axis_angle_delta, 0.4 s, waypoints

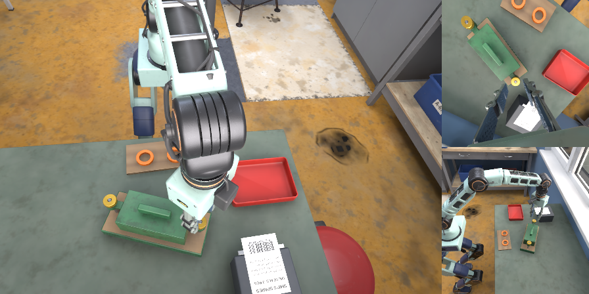R 622 45 149, 0 0 -100, -74 67 0, 42. Base. Camera 798 14 660, -53 15 -84, 13 99 9

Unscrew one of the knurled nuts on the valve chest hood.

position: -0.1 0.2 -3.9
base: 0.0 0.0 0.0
